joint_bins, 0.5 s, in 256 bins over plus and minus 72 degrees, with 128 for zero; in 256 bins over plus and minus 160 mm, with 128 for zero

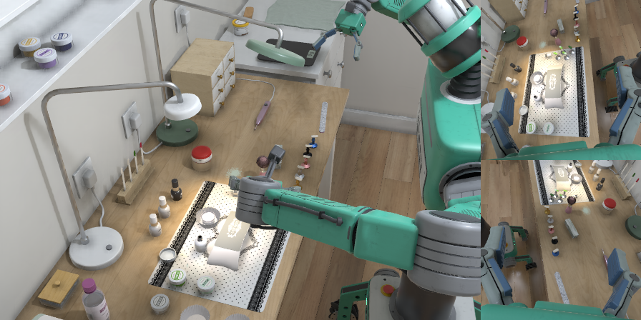R joints 145 107 62 129 -53 -73 148, 338 -379 296, 34 74 -58, 90 -44 -5, 116. L joints 158 52 20 114 -1 -48 89, 442 245 318, 8 -81 -58, -99 -3 -10, 116. Torso joints 235. Base. Camera 293 1112 1121, 17 -75 -64, -98 -20 -4

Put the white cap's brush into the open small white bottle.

128 127 128 129 128 129 130 255 129 129 127 128 127 127 127 255 128 152 46 128
